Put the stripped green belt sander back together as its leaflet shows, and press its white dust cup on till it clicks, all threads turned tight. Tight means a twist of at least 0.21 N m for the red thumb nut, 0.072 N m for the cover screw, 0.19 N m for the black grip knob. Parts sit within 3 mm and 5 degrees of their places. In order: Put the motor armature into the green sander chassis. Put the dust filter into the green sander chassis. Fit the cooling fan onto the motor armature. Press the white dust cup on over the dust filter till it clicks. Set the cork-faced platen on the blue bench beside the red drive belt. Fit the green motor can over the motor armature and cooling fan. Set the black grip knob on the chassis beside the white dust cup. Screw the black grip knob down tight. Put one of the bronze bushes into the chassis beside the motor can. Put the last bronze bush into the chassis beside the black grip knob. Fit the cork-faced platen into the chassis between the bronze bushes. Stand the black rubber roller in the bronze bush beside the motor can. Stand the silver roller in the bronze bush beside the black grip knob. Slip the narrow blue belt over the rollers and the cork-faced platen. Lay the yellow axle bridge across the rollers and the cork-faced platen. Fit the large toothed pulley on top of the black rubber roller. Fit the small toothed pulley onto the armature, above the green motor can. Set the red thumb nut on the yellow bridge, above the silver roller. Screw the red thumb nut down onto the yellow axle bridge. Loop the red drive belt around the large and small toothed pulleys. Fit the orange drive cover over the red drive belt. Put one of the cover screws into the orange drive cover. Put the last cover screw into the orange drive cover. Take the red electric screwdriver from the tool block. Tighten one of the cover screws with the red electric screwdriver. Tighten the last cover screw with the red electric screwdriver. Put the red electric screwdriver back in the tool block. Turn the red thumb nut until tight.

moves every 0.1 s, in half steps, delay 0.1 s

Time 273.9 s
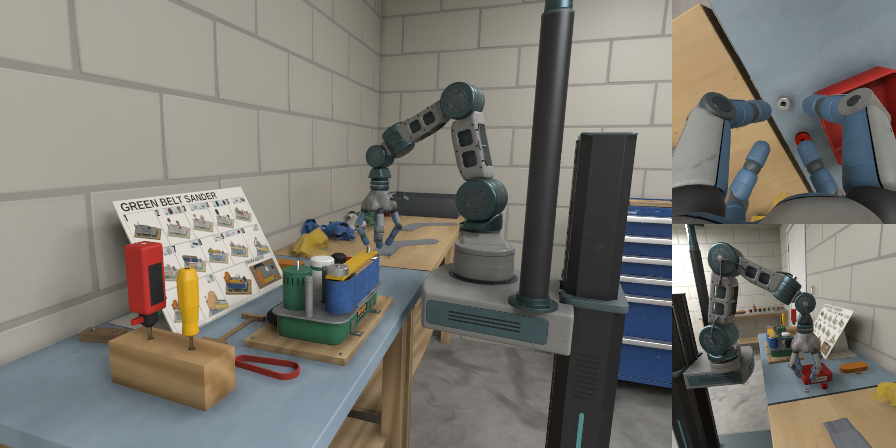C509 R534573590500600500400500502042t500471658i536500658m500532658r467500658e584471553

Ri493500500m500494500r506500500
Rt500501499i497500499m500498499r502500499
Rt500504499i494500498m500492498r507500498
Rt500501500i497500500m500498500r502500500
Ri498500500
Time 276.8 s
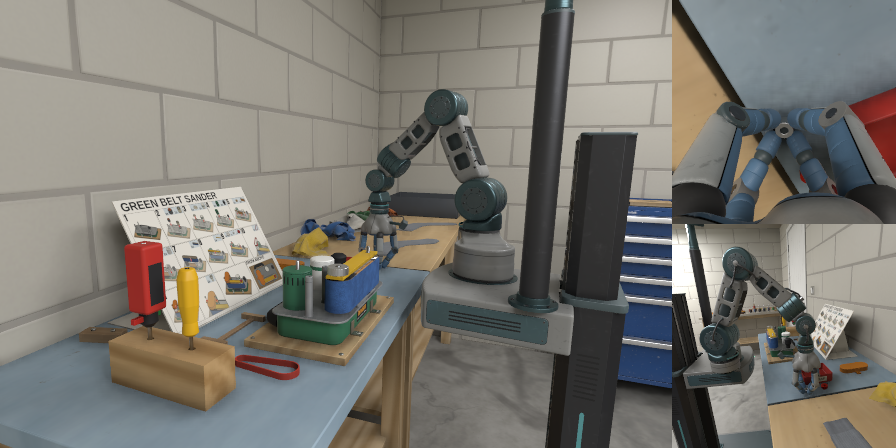C509 R534591590500600500400500502017t500482658i519500658m500518659r482500658e575474560

Rt500508495i487500493m500486492r513500492
Rt500510495i484500492m500484491r516500491
hold
Rm500486493r513500493
hold
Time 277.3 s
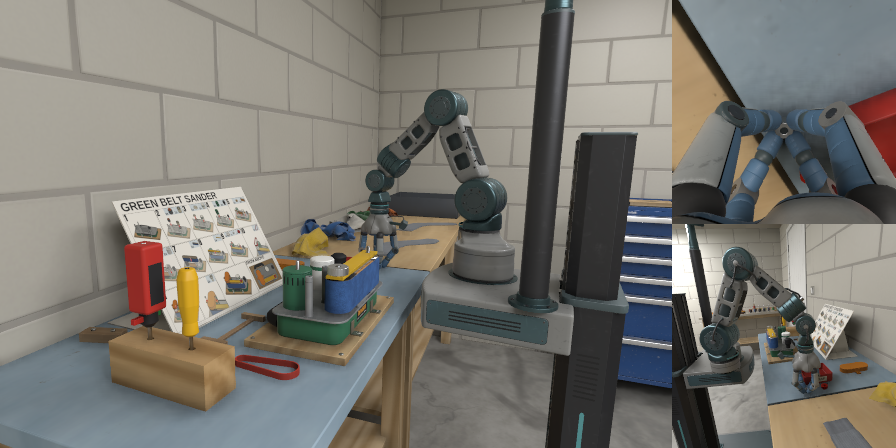C509 R534591590500600500400500502013t500483657i517500657m500516657r485500657e575474560

hold
R500480500
R500456500
R499432498
R498420493
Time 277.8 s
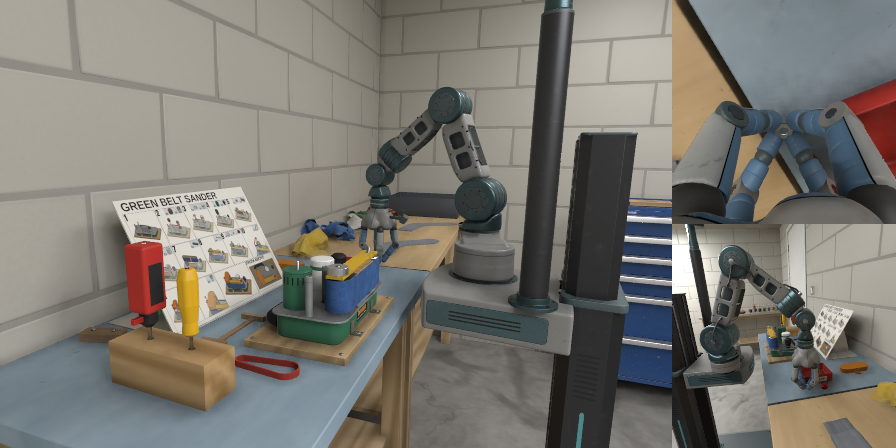C509 R534580590500600500400500502013t500483657i517500657m500515657r484500657e580472557

R493428480
R485444461
R471460431
R461470404
R457476389
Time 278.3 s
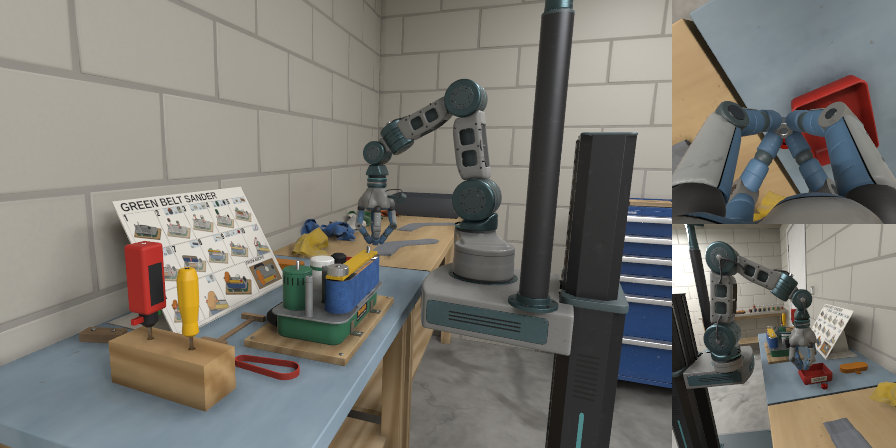C509 R529568576499600501400499502013t500483656i516500657m500516657r484500657e586469548

R453476386
R453474386
R454474384
R454476384
R453476386
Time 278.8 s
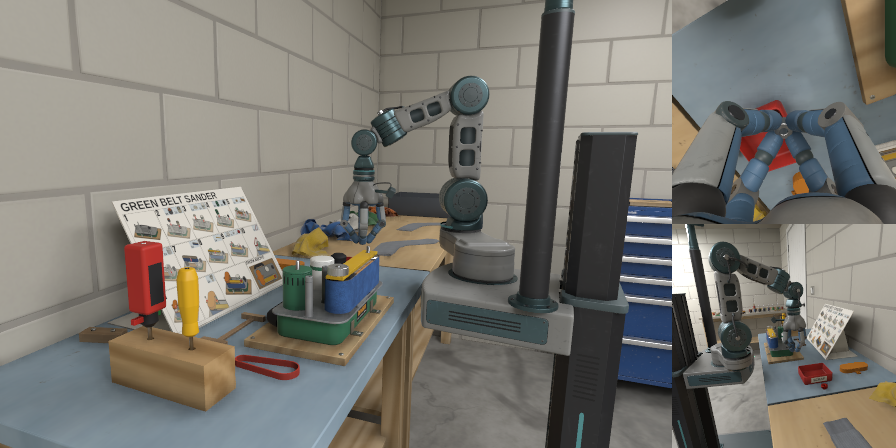C509 R516562546500600501400500502013t500483656i516500657m500516657r485500656e583468544

R453476386
R454474384
R454476384
R453478386i487499493m500486492r512499494
R453478386
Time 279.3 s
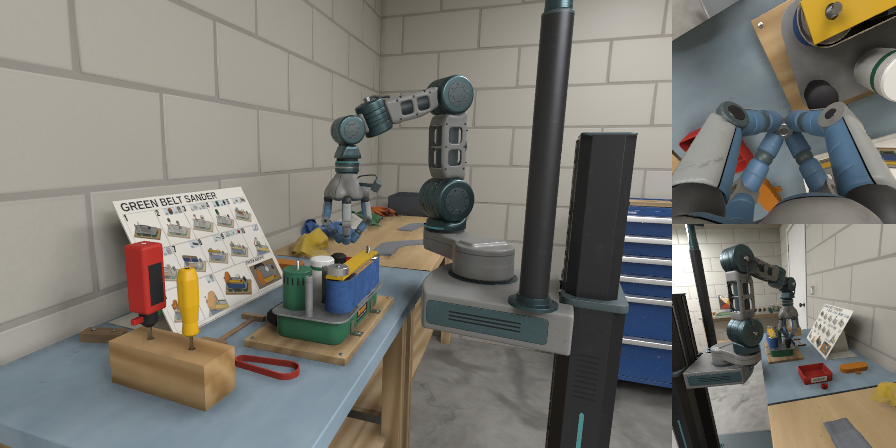C509 R504555515500600500400500502013t500484656i516500657m500516657r485500656e568468540

R453478386
R454478384500500500500
R453478386
R453478386
R455480386e431528436
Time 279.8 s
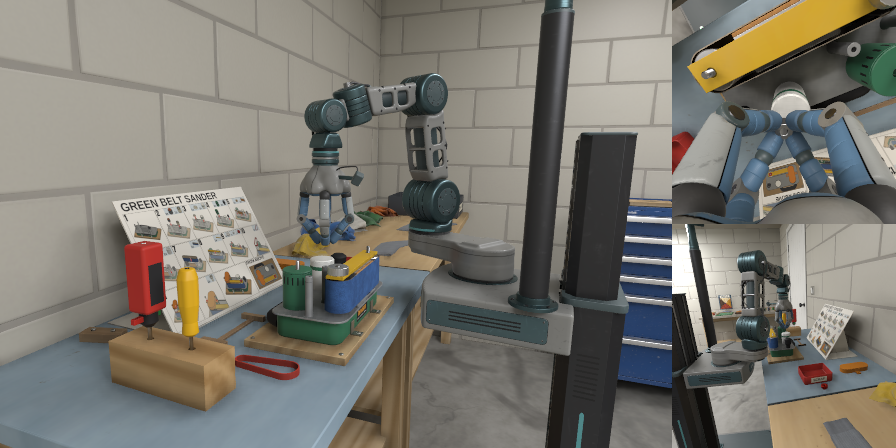C509 R490549482500600501400500502013t500484656i516500657m500516657r485500656e549470526

R458482393e435532435
R463486407
R467494422
R475506441
R486514464
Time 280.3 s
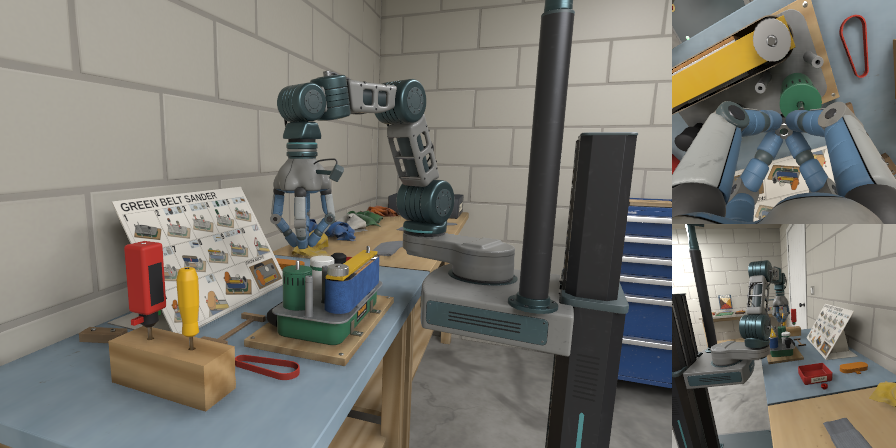C509 R482547460500600501400500502013t500484656i516500657m500516657r485500657e535476510

R492520482
R498516493
hold
hold
R500500502
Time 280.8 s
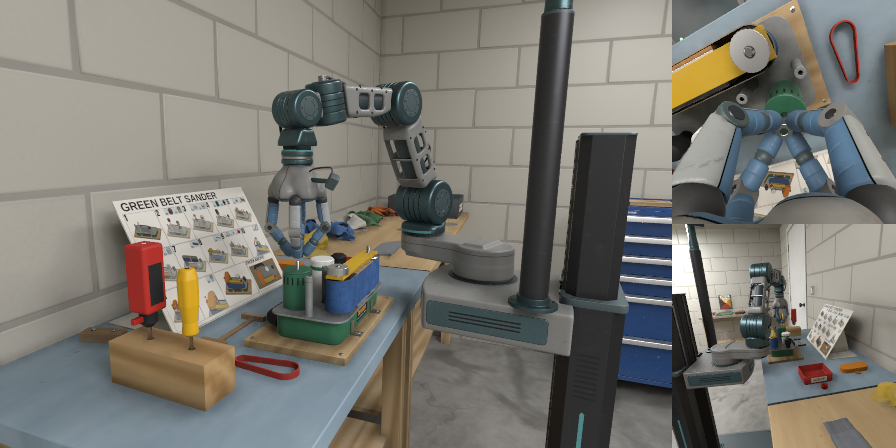C509 R481550459500600500400500502013t500484656i516500657m500516657r484500657e533477508

hold
Ri486499492r513499493
R500502500i486499492r514499493
R498506500i487499493r514499493
R499510498
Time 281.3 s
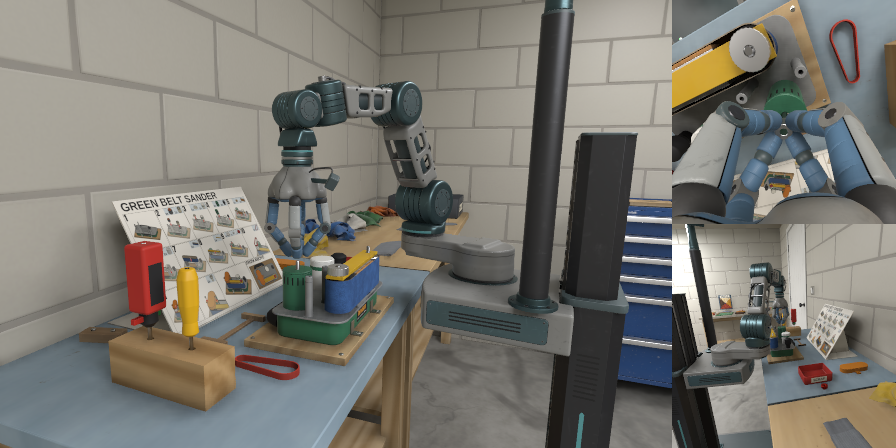C509 R481551459500600500400500502013t500484656i516500656m500516657r484500657e533477508

R498510500
R500510500
R502510500
R502510500i487499493r515499493
R500512500i487499493r515499493
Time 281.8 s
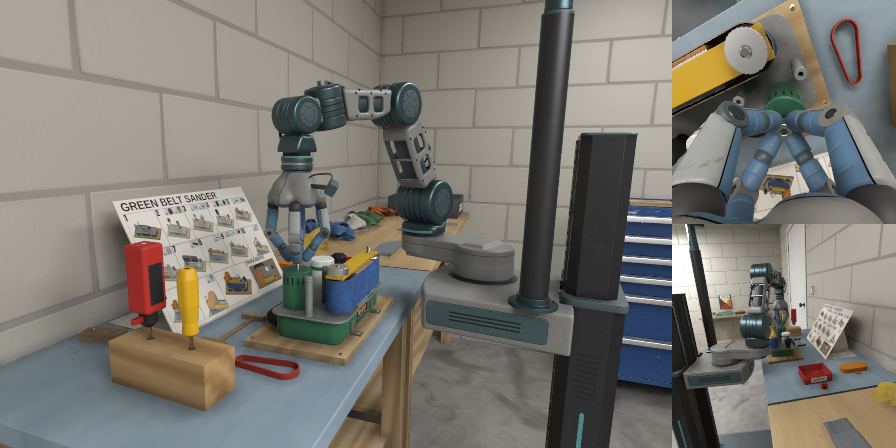C509 R481553459500600500400500502013t500484656i516500656m500516657r484500657e533478508

R500512500t500508497i487499493r515499493
R500510500i487499493r515499492
R500508500i487499493r515499492
Rt500508496i487499493r515499492
Ri487499493r515499492
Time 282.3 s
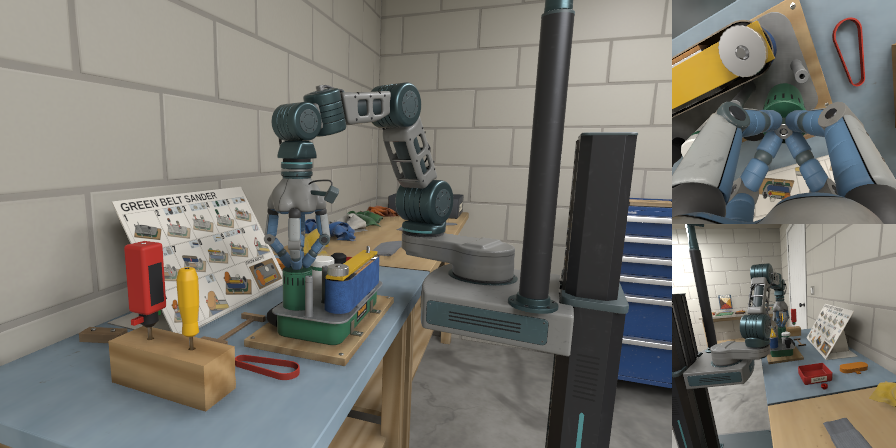C509 R481556459500600500400500502013t500484657i516500656m500516657r484500657e532478508

Ri487499493r515499492
Ri487499493r515499492
Rt500504498i493499497m500493497r508499496
Rt500500501i499500500m500501500r500500501
Rt500498500i502500500m500502500r498500500
Rt500497500i503500500m500502500r497500500
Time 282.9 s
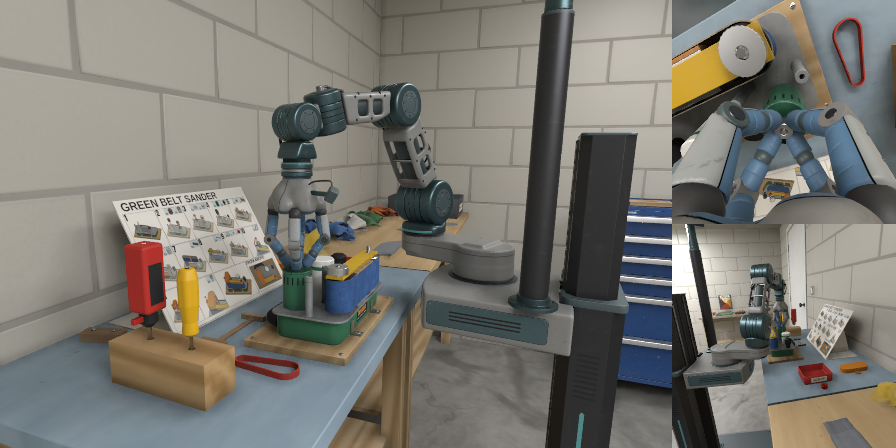C509 R481556459500600500400500502016t500482658i517500657m500518657r482500658e532478508

Rt500498499i502500499
hold
R500488500i501500500m500501500r499500500
R501468502t500499501r499500500
R504458511t500487501i513500501m500513500r487500500
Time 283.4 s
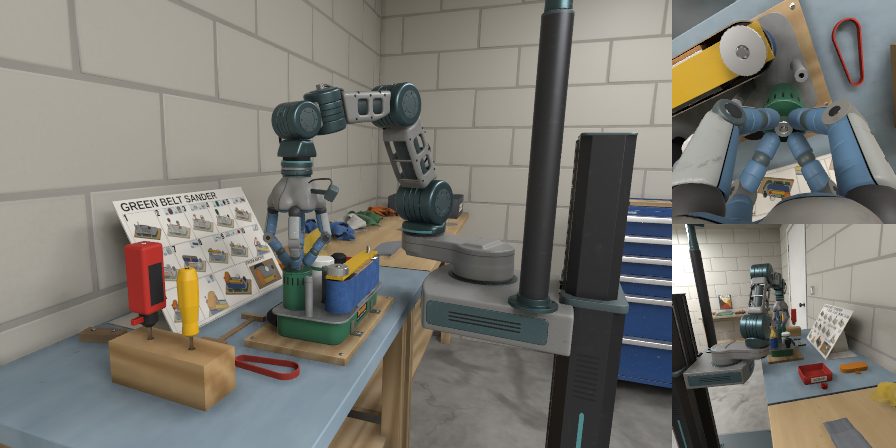C509 R481553459500600500400500502020t500480657i519500657m500519657r480500658e533477508

R509458523500498500500t500475501i525500501m500525501r476500500
R517470547t500470500i535500500m500535500r466500499
R531488575500496498500t500463500i539500500m500539500r462500500
R538500598500494498500t500462499i540500499m500540499r460500499
R544504609500492500500t500460499i540500499m500541499r459500499
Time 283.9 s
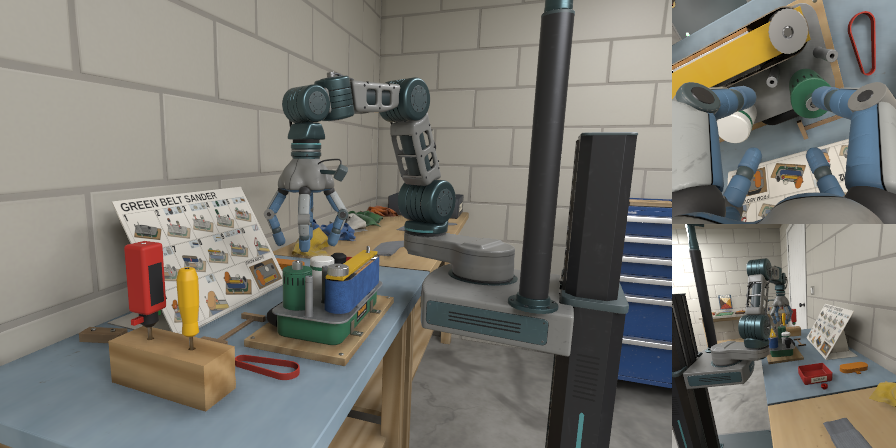C509 R487547474500600500400500499109t500435658i563500658m500563658r437500658e542473520

R545506614500492500500t500475500i528500500m500528500r471500500
R546508616500492498500t500486499i517500499m500518499r482500499
R546510618500492498500t500495499
R546512616500492498500t500497500i503500500
R546514616502494499500
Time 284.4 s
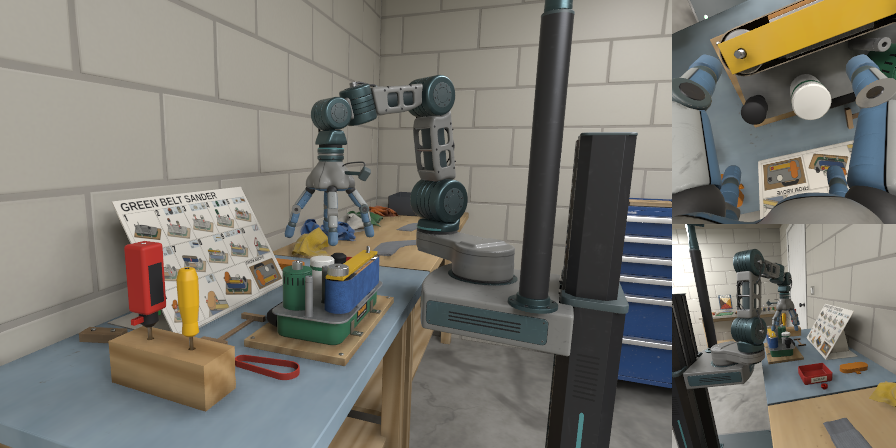C509 R500550508500600499400500491160t500407657i593500657m500593657r407500658e562469537

R545514614502494499500
R545516614500492498500
R544518616500492500500
R544522616502494500500
R545522614502494500500
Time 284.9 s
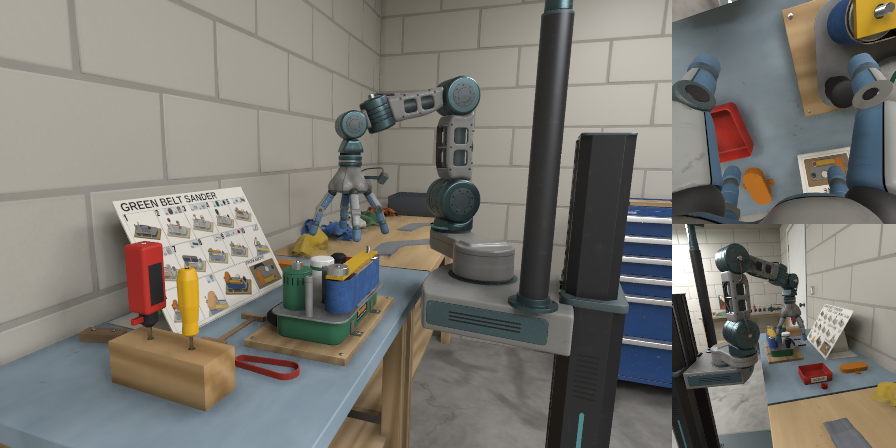C509 R511554535500600499401499484160t500406658i593500658m500594657r407500658e580469544

R545524614502494499500
R545524614502494499500
R545524614500494500500
R545524614500492500500
R544524616502492500500e506502520
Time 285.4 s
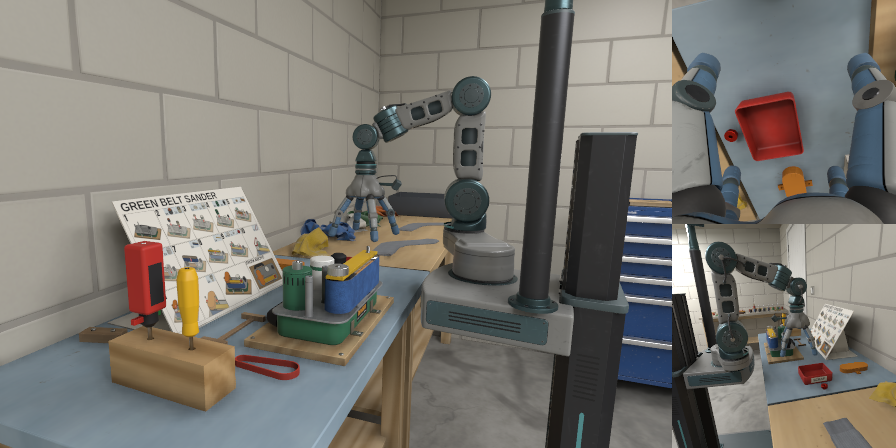C509 R525561568500600499403500477160t500406658i593500658m500594657r407500658e587469545

R542524615504494501500
R545524614502494500500
R539524610502494500500
R534524597502494499500
R530524581
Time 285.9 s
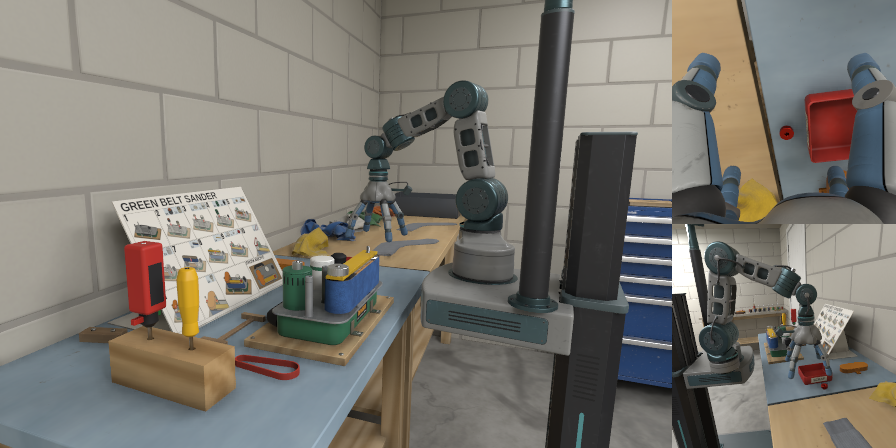C509 R535567594500600499404500471160t500406658i593500658m500594657r407500658e586470554

R521522558502498500500
R512522536502498500500
R506516518
R501508506
hold
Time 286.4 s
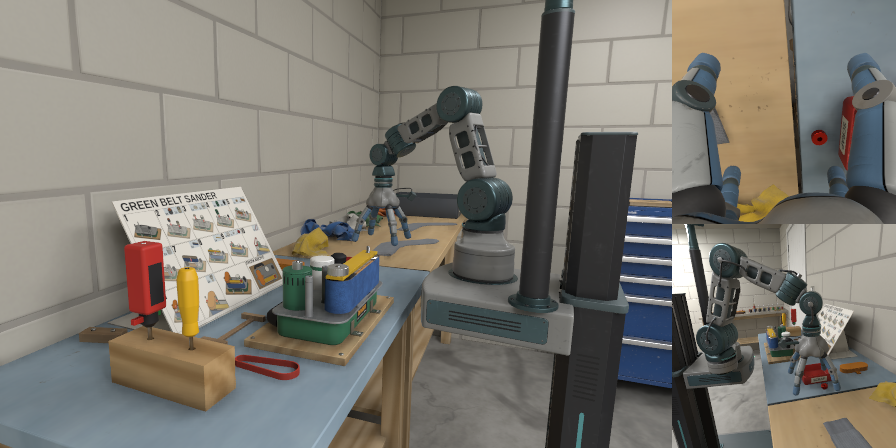C509 R538572603500600500405500470160t500406658i593500658m500594657r407500658e584472559

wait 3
R498500500
hold
R498500500
hold
hold
R500518500
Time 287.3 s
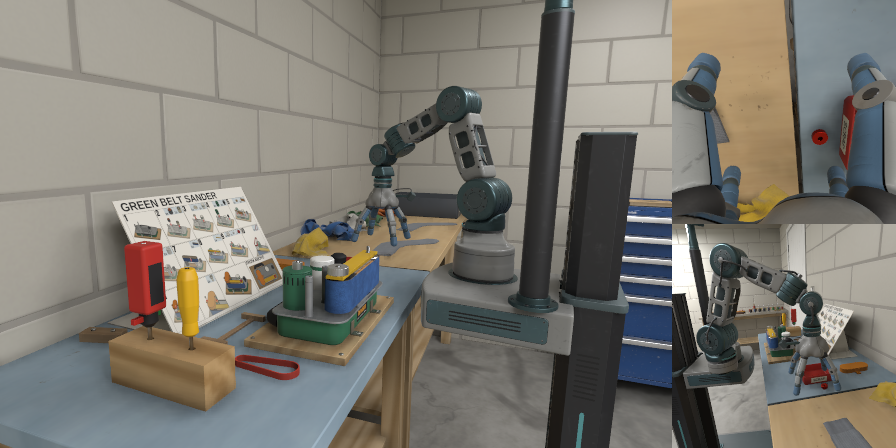C509 R538572603500600500405500470160t500406658i593500658m500594657r407500658e583472559

R502538500
R502554500
R501558502
R502550500
R500534500
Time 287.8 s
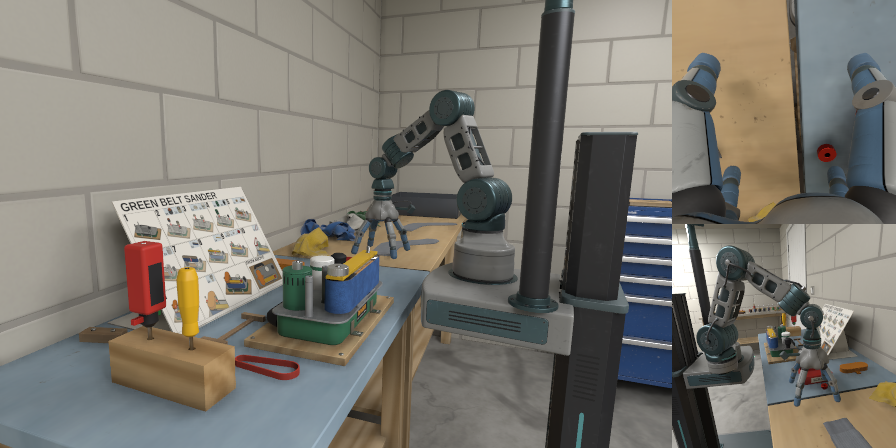C509 R538584603501600500405500470160t500406658i593500658m500594657r407500658e579475563

R500514500
hold
hold
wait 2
R500502500
R502504499
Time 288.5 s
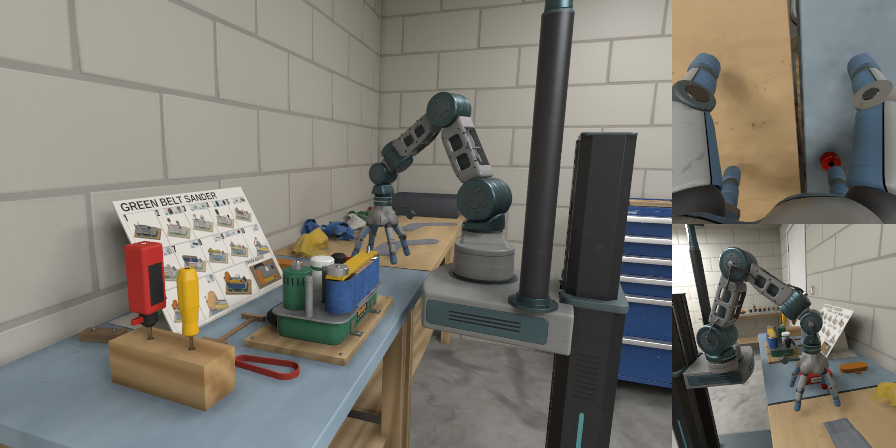C509 R538586603500600500405500470160t500406658i593500658m500594657r407500658e578475564

R502506499
R502506500
R502508500
R500508500
R500506500
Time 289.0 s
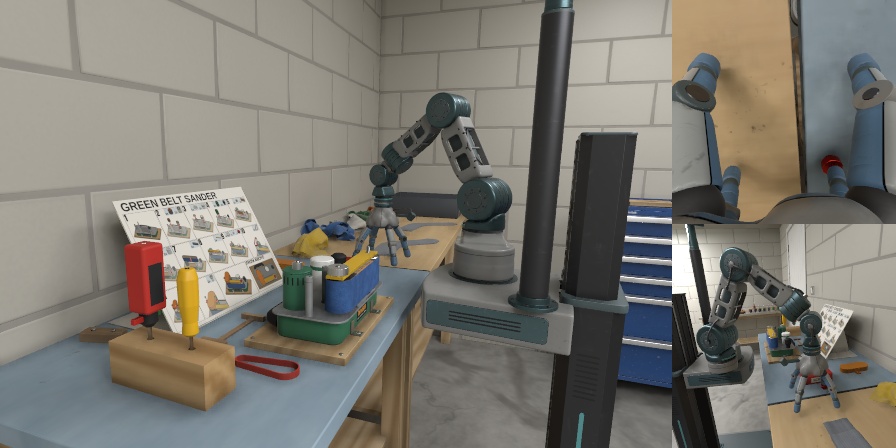C509 R539588603500600500405500470160t500406658i593500658m500594657r407500658e578476565

Rm500499500
hold
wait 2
R498502500m500498501
R493502504
R486502507
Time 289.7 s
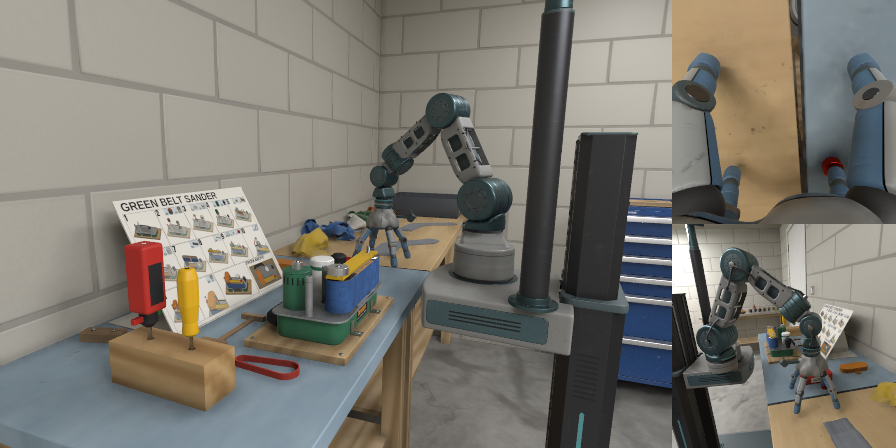C509 R539588603500600500405500470160t500406658i593500658m500594657r407500658e577476565

R481502510
R479502509
R479502509
R481502510
R481502510
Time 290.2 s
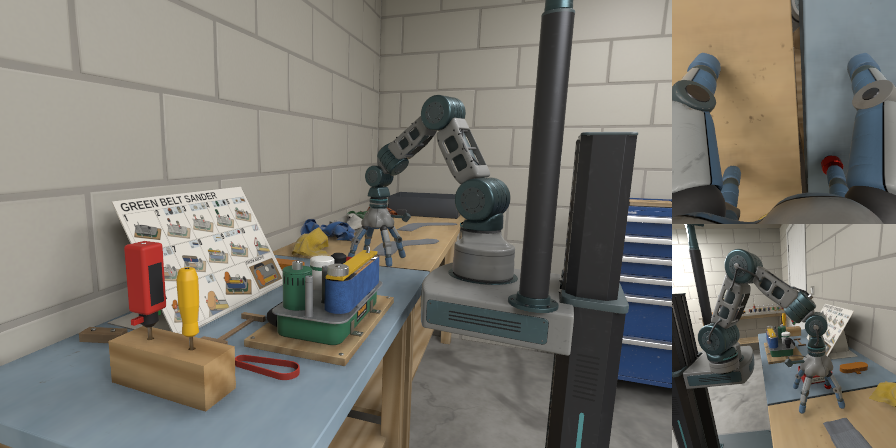C509 R534588606500600500405499469160t500406658i593500658m500593658r407500658e574478567

R479502509e488512505
R479502509
R481502510
R479502509
R479502509
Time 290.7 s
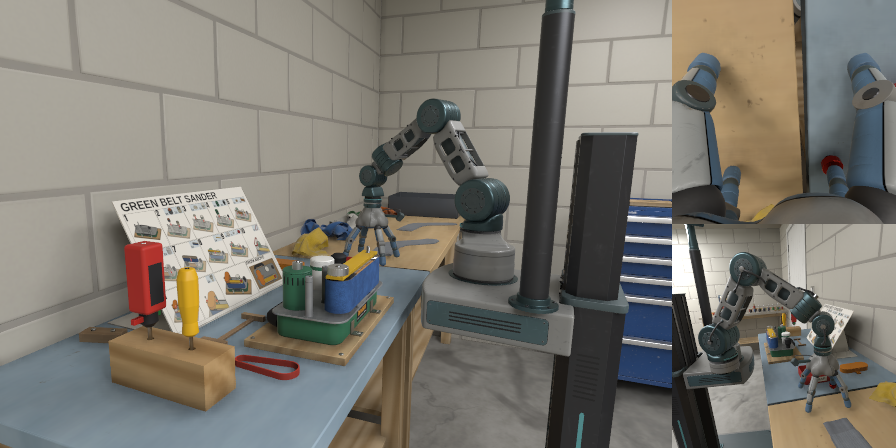C509 R529588608500600500405499469160t500406658i593500658m500593658r407500658e571480569

R481502510
R481502510
R481502510
R481502510m500500501
hold
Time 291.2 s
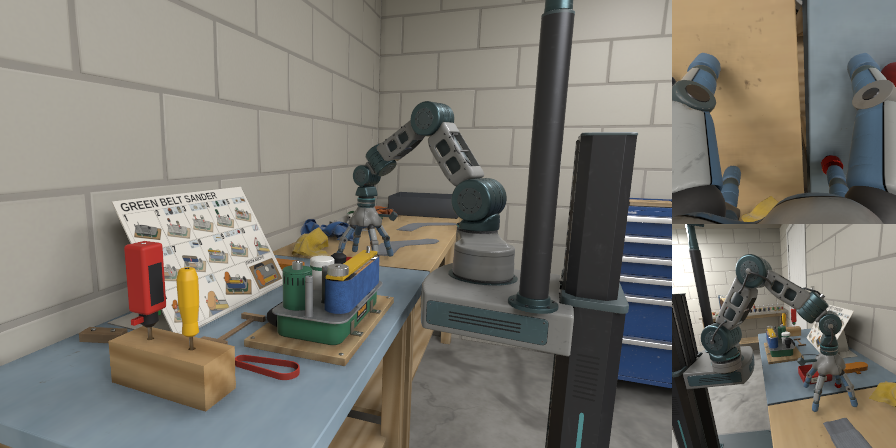C509 R524588611500600499405499469160t500406658i593500658m500593658r407500658e567482571

hold
R498502500
Rm500499500
R498498501
R498482501
R498462500t500506500i494500500m500494500r506500500
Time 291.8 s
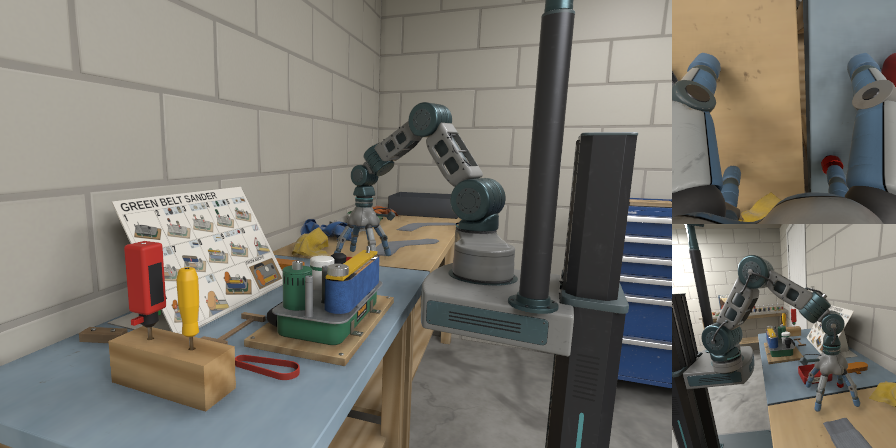C509 R523588611500600500405499470160t500406658i593500658m500593658r407500658e567481571

R499440498t500512500i488500500m500489499r512500500
R493430496500496500500m500490499
R477440494500488500500t500510499i490500499m500490499r511500499
R460458488500482498500t500510499i490500499m500489499r511500499
R439476481500474498500t500511500i489500500m500488500r511500500
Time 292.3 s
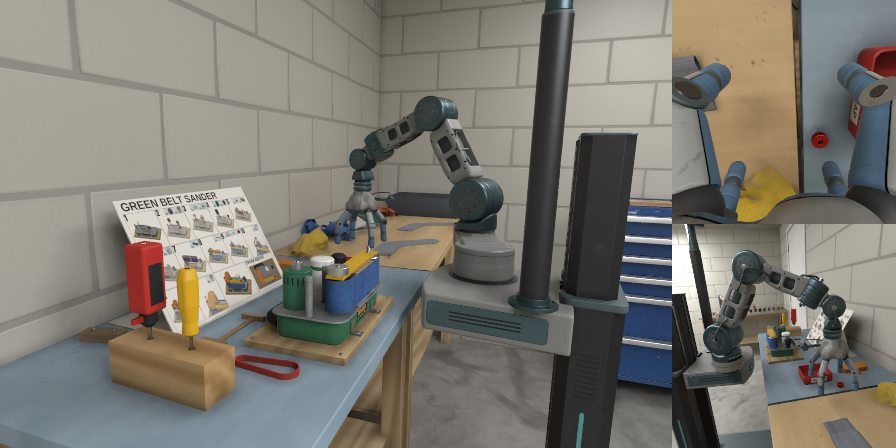C509 R520573610500600500407500464140t500421658i580500658m500580658r420500658e568477566

R426488476500466500500t500512500i488500500m500488500r512500500
R427496476500468500500t500512500i488500500m500487500r513500500
R439502481500474500500t500512500i489500500m500488500r512500500
R458510488500482500500t500512500i489500500m500488500r512500500
R475512492500488500500t500512500i488500500m500488500r512500500
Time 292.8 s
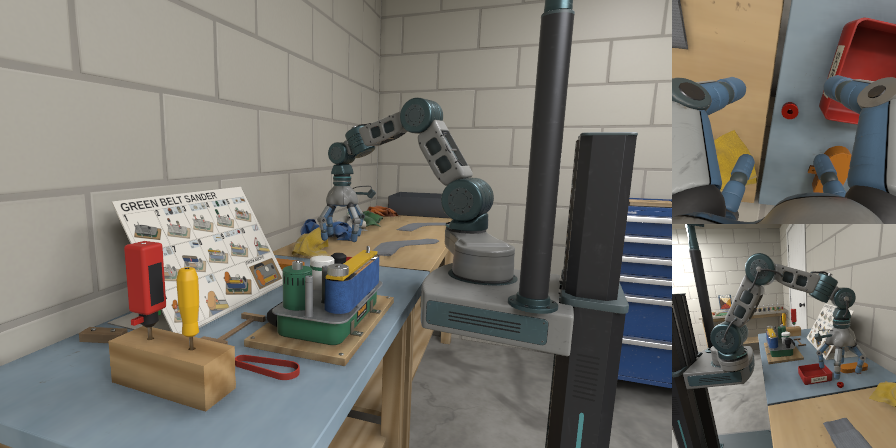C509 R502571604501600500419500441100t500441658i562500658m500560657r440500657e557480566

R489508495t500512500i488500500m500488500r512500500
Rt500512500i488500500m500488500r512500500
Rt500512500i488500500m500488500r512500500
Rt500512500i488500500m500488500r512500500
Rt500512500i487500500m500488500r512500500
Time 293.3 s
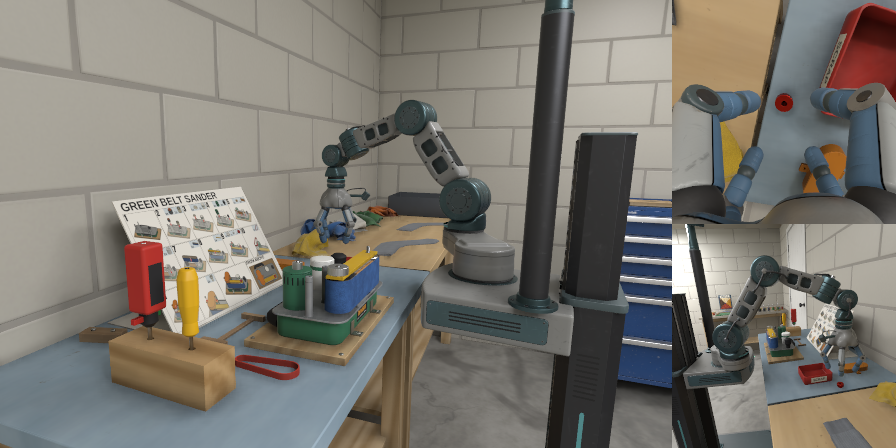C509 R501572604500600500421500439068t500458658i546500658m500545658r455500658e556481566

Rt500511500i487500500m500488500r512500500
R502500500t500505500i489500500m500495500r507500500
Rt500503500i494500500m500495500r505500500
Rt500502499i497500499m500497499r503500499
Rt500506498i494500497m500492497r507500497
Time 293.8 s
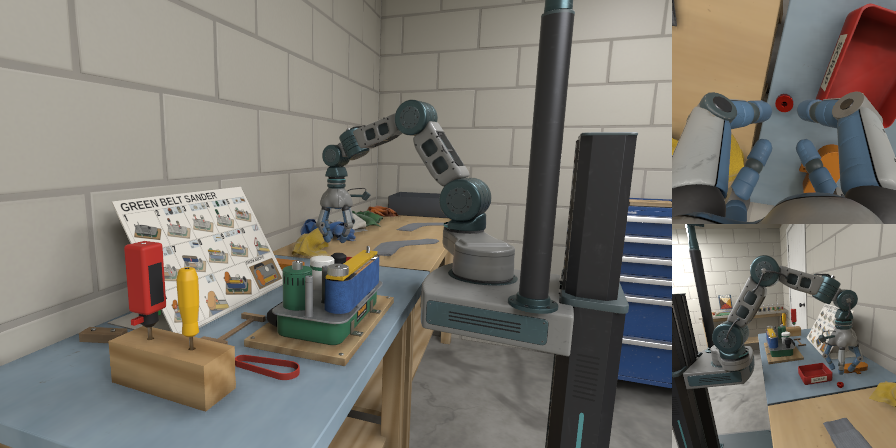C509 R501572604500600500421500439044t500469658i531500658m500533658r468500658e556481566

Rt500502499i496500499m500497499r503500499
Rt500504499i492500498m500493498r507500498
R502516500t500507497i487500495m500488496r512500496
R502544499t500497501i503500501m500502501r498500501
R502564499t500495502r495500503
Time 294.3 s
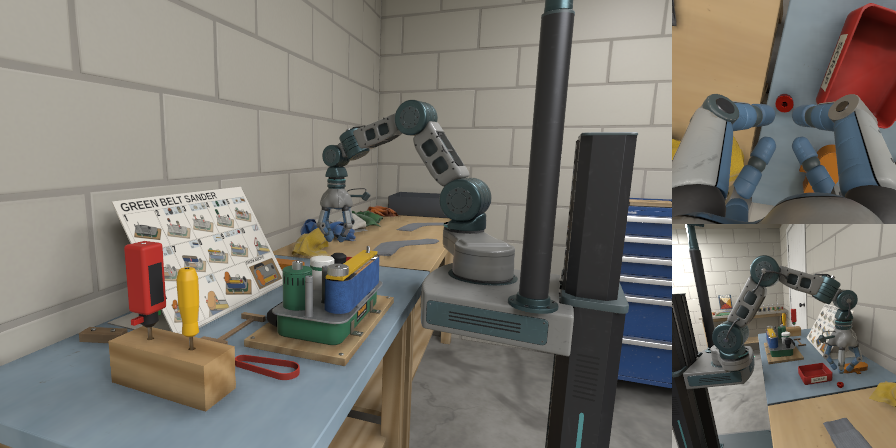C509 R501575604500600500421500439026t500477655i521500654m500522654r478500654e555482567

R500570498
R502560499m500504502r496500502
R500544498e494518509
R500524500
R500510500500500502500
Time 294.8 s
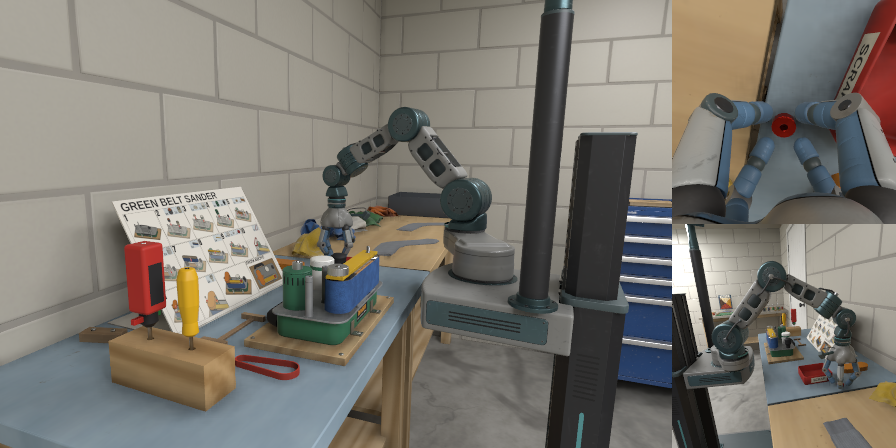C509 R502590604501600500421501439040t500471657i529500657m500530657r471500658e552486570

R500502500
hold
Rt500505500i496500501m500495500r505500500
hold
Rt500505500i496500500m500495500r506500500
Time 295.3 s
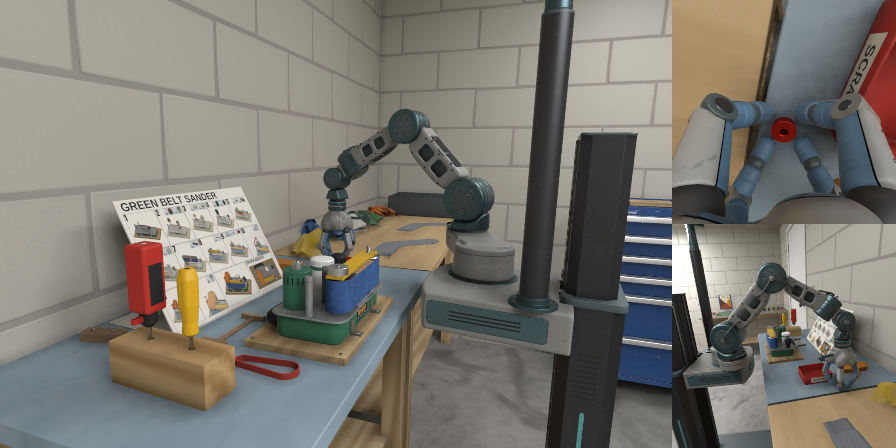C509 R502590604500600500421500439036t500473658i528500657m500528658r472500658e552486570

Rt500505500i494500500m500495500r506500500
Rt500505500i494500500m500495500r506500500
Rt500505500m500495500r506500500
Rt500505500i494500500m500495500r506500500
Rt500505497i492500496m500492496r508500496
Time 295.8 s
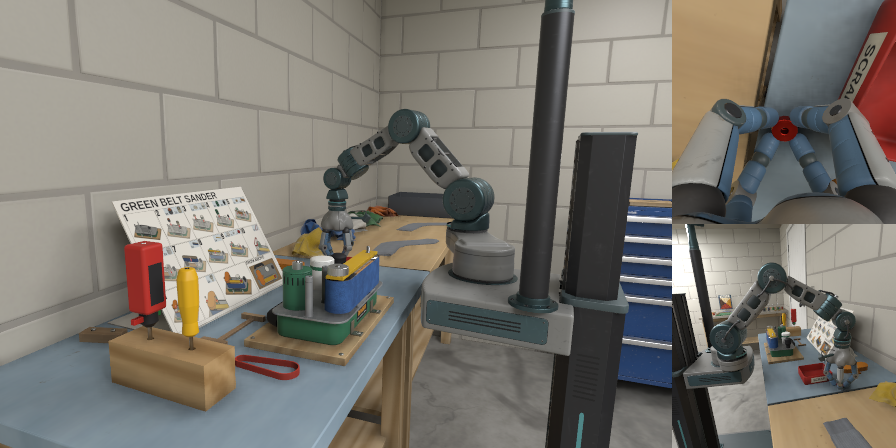C509 R501590604500600500421500439024t500479658i522500658m500522658r479500658e552486570

Rt500513492i478500488m500479488r522500487
Rt500521487i467500478m500467478r533500477
Rt500523486i465500475m500465476r535500475
Rt500522487i465500476m500466477r534500476
hold
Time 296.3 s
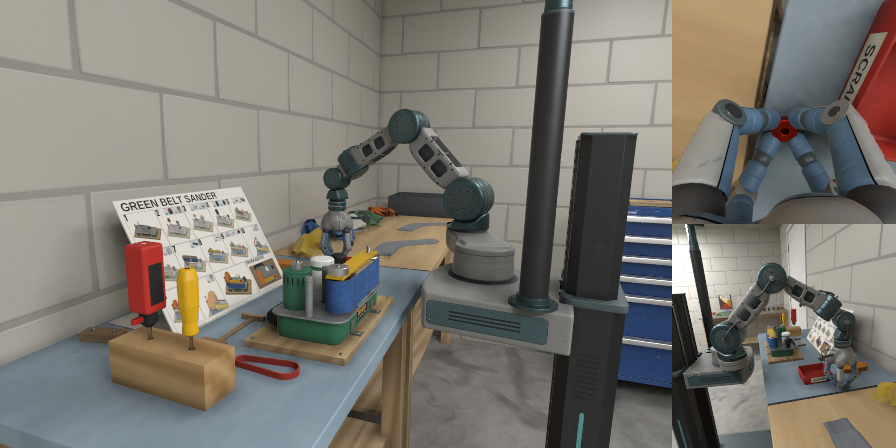C509 R501590604500600500421500439019t500482656i520500657m500520657r481500657e552486570

Rt500521488i466500477
hold
R500488500
R500468500
R500444500
R500422498500498500500
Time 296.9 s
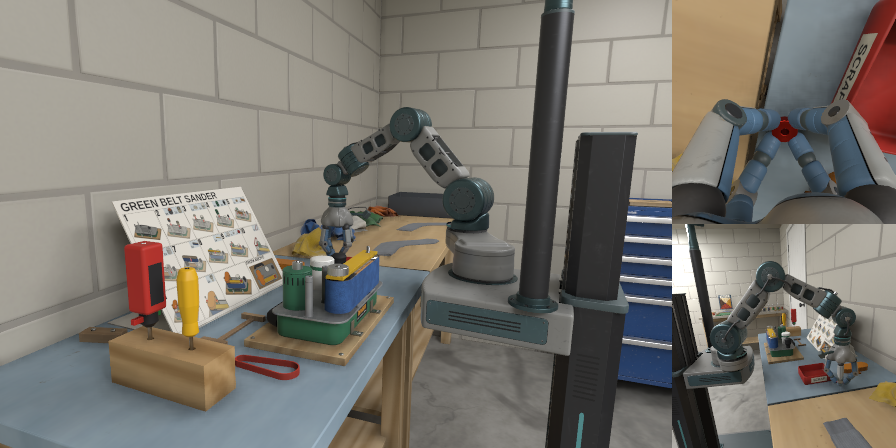C509 R501584604500600500421500439019t500482656i520500657m500520657r481500657e554484569

R501422488500492500500
R505438472500486498500
R507456452500474498500
R510468431500462500500
R514474415498452500500
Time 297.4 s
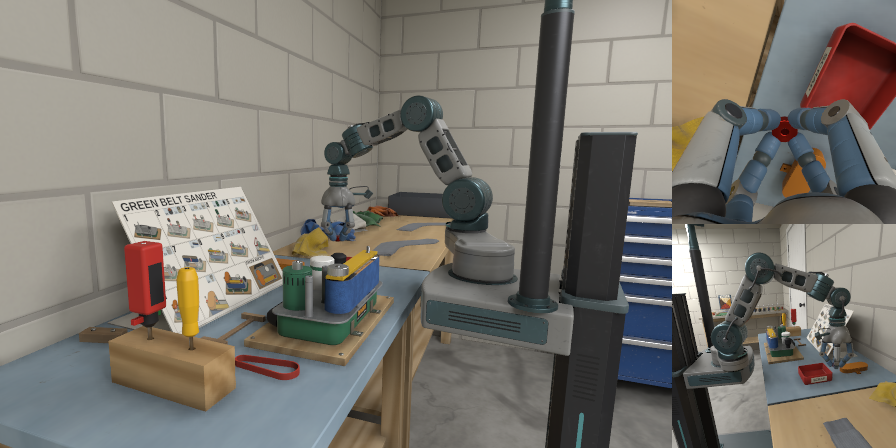C509 R503569594500600501434500425019t500482656i520500657m500520657r481500657e561477561

R516476407498450500500
R515476405500448500500
R515476405500448500500
R515476405499448498500
R514476407499448498500
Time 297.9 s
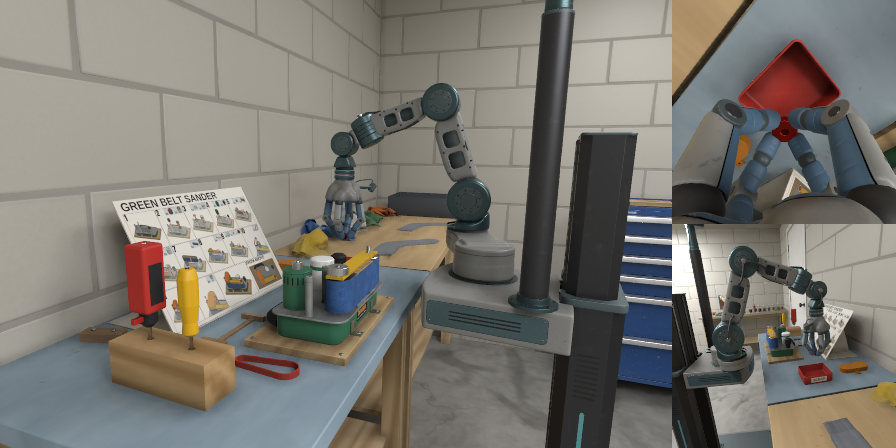C509 R507563569500600501475501403019t500482656i520500657m500520657r481500657e572471550

R514476407498448500500
R515476405498448500500
R515478405499448498500
R514478407499448498500
R514476407498450500500
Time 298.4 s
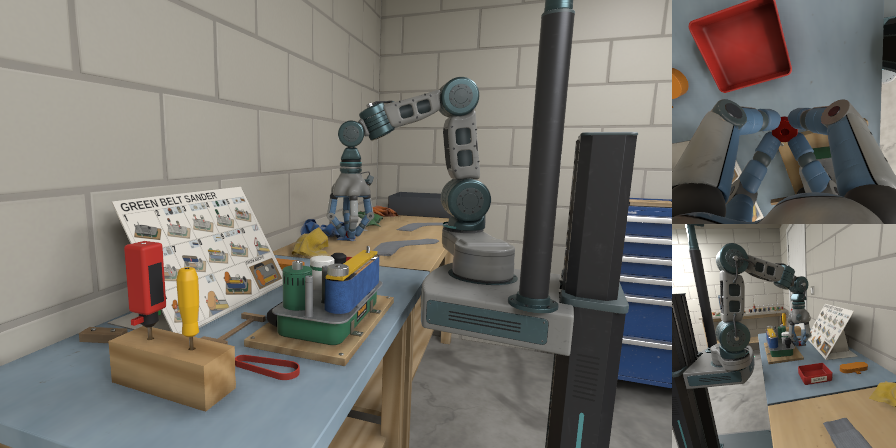C509 R511556542500600500527500404019t500482656i520500657m500520657r481500657e579469545

R516476407498450500500
R514478407500448500500
R514478407500448500500
R515476405498448500500
R514476407499448498500
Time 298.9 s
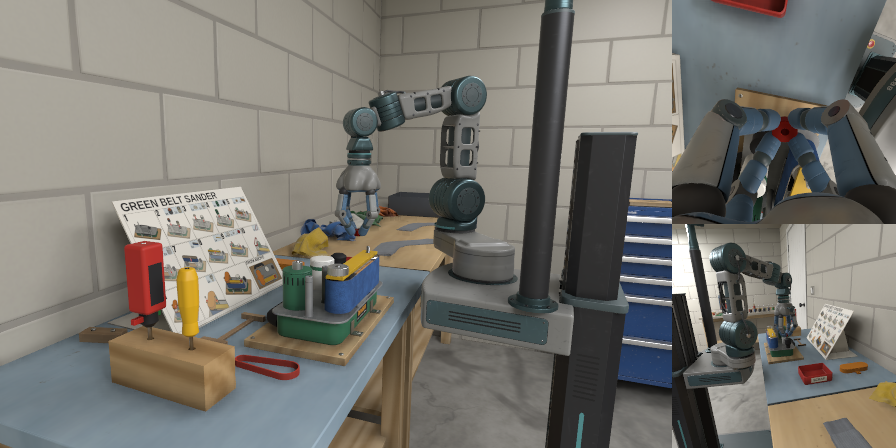C509 R515549517499600500568501427019t500482656i520500657m500520657r481500657e580468544

R513478411499450498500e478500489
R512480415498454500500
R514486425498460500500
R508498440498468500500
R505512460500478500500
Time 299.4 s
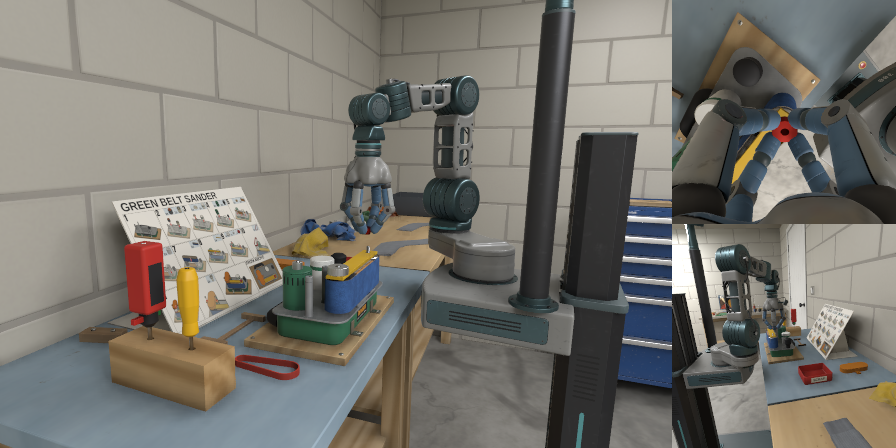C509 R518547497500600500590500457019t500482656i520500657m500520657r481500657e574468542

R506520477500488500500t500520489i465500476r534500476
R502518490498494500500
R500510498
R500502500
R500500500500500500500
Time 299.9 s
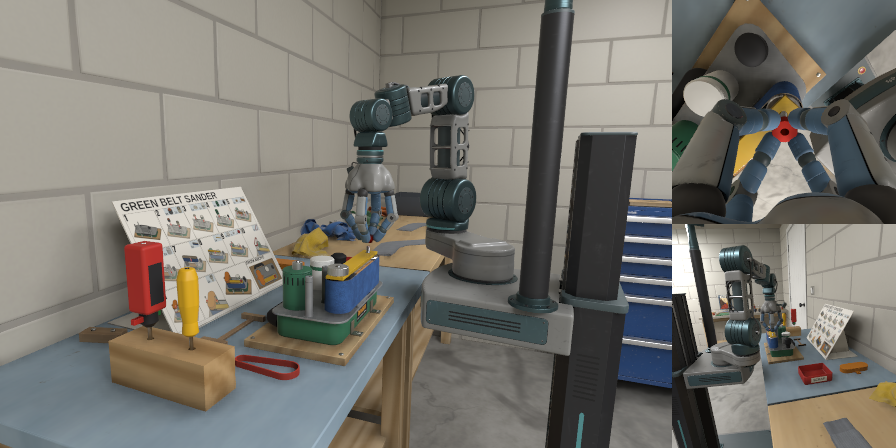C509 R518550495500600500592500460019t500482656i520500657m500520657r481500657e572468540

hold
hold
R500502502
R498506501
R498510501
R498510500
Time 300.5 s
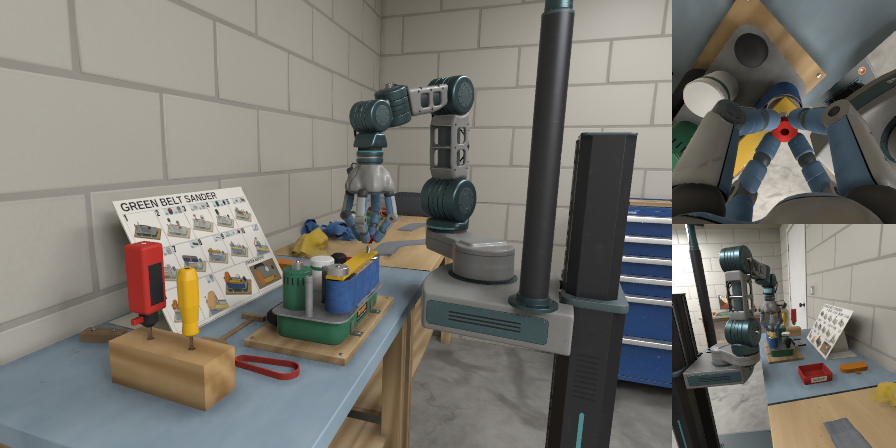C509 R518550495500600500592500460019t500482656i520500657m500520657r481500657e572468540

R500512500
R500512500
R500500500
hold
hold
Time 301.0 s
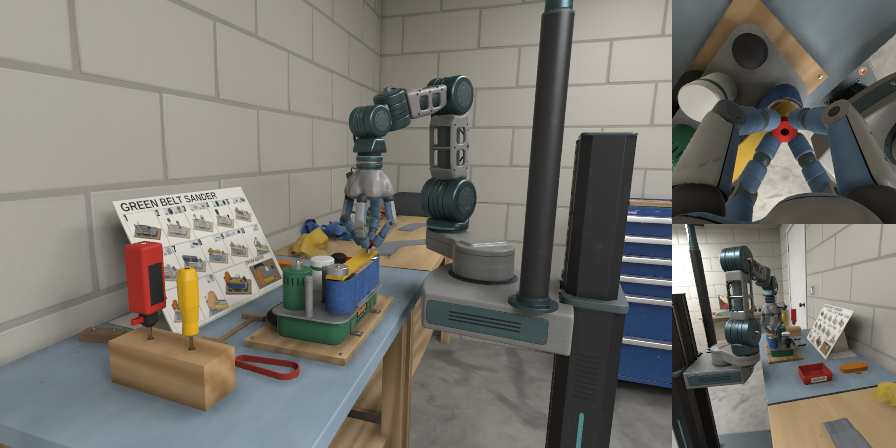C509 R518552495500600500592500460019t500482656i520500657m500520657r481500657e571469540

hold
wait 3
R500502502
R498504501
R498508501
R498510500
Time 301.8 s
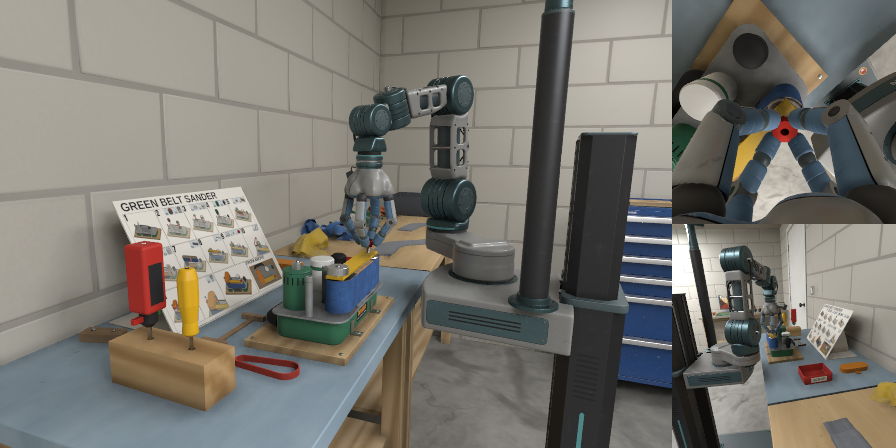C509 R518552495500600500592500460019t500482656i520500657m500520657r481500657e571469540

R498510500
R498508500
R498506501
hold
R498502501
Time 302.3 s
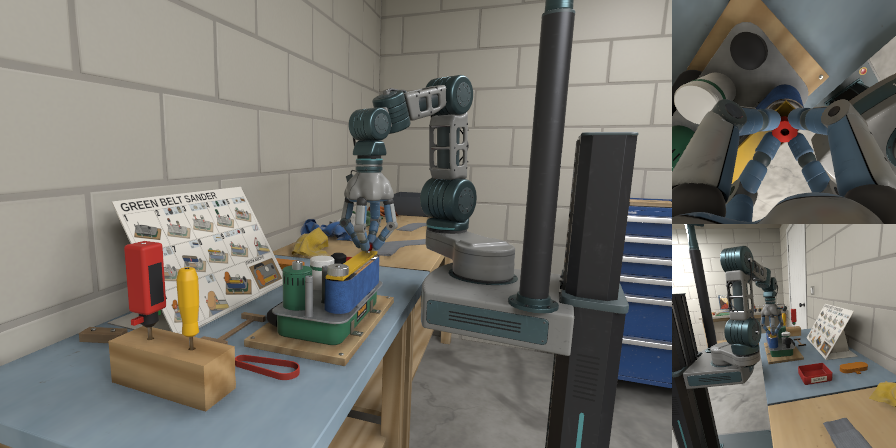C509 R518554495500600500592500461019t500482656i520500657m500520657r481500657e571469539

hold
Rt500518490i466500477m500467478r533500477
R500502500t500509496i483500491m500483491r517500491
R502502500t500497501i501500500m500501500r499500500
R502502499500510500500t500507497i487500494m500487494r514500494
R502504499500526500500t500516491i473500484m500474485r527500484
R502504500500552500500t500523486i464500476m500465477r536500476
R502502500500582500500
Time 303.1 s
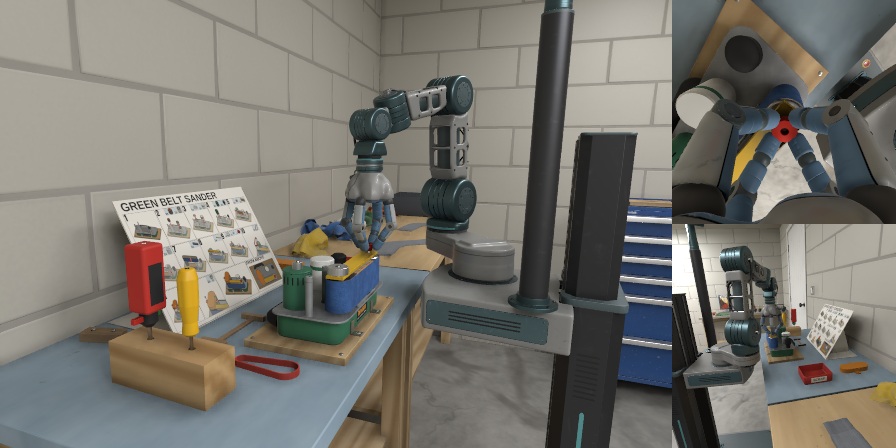C509 R518554495500600500578500437019t500481656i520500657m500519657r481500657e571469540

R502502499500600498500
R502502499500606498500t500521488
R502502499502606500500
R502502499502608500500e506504491
R502502499500608500500
